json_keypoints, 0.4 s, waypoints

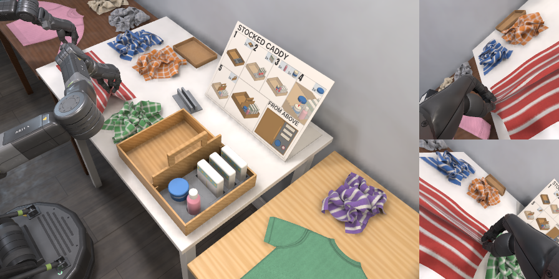R 558 -33 920, 0 0 -100, 100 1 0, 0, tips 15 38 125, 25 48 125, 6 52 126, -11 43 56, -22 41 51. L 562 306 918, 0 0 -100, -100 0 0, 0, tips 14 -38 125, 24 -51 126, 6 -51 126, -10 -43 56, -22 -42 51. Base. Camera 200 -1038 1805, 41 51 -76, 78 -63 1
{"right": {"points": [557.3, -32.5, 1039.5, 547.7, -33.0, 919.5, 567.7, -32.9, 919.6], "thumb": [15.2, 38.2, 125.1], "index": [25.1, 48.5, 125.1], "middle": [6.2, 51.8, 126.2], "ring": [-10.5, 43.3, 55.7], "little": [-21.9, 41.4, 51.0]}, "left": {"points": [562.0, 306.2, 1038.5, 551.7, 306.1, 918.5, 571.7, 306.2, 918.5], "thumb": [14.1, -37.7, 125.4], "index": [24.0, -50.6, 125.8], "middle": [6.0, -51.2, 125.8], "ring": [-9.9, -43.4, 55.8], "little": [-21.7, -41.5, 51.2]}, "base": [0.0, 0.0, 0.000]}

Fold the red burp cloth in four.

{"right": {"points": [573.9, -33.0, 1072.2, 564.3, -33.7, 952.2, 584.3, -33.5, 952.2], "thumb": [20.4, 78.4, 102.7], "index": [16.9, 30.0, 115.3], "middle": [4.2, 32.2, 113.6], "ring": [-10.8, 43.7, 55.3], "little": [-21.4, 41.4, 51.1]}, "left": {"points": [575.7, 306.8, 1071.4, 565.3, 306.7, 951.5, 585.3, 306.9, 951.4], "thumb": [20.7, -79.6, 103.5], "index": [17.6, -29.9, 115.8], "middle": [4.4, -32.7, 114.1], "ring": [-10.0, -43.7, 55.5], "little": [-21.4, -41.5, 51.2]}}
